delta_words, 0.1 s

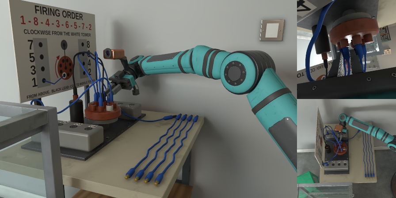R -167 207 985, -56 45 -70, 78 0 -62, 19. Camera 1142, 0 22 97, 100 0 0

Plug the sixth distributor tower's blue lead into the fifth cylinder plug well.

R right 33 up 5 away 18 tipaway 5 cw 1 tipright 4
